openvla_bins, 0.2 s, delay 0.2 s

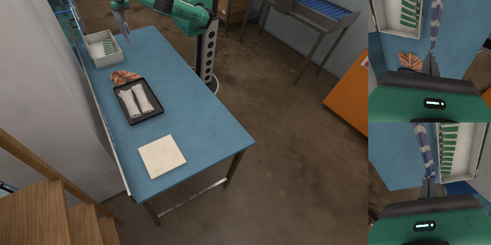R -525 -854 1479, -4 62 78, -87 36 -33, 2. L -418 -705 1362, -4 61 79, 88 -35 32, 3. Base. Camera 967, -1 -60 -80

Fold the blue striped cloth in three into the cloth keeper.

100 122 128 125 123 131 0 100 123 128 126 124 131 12 128 128 128
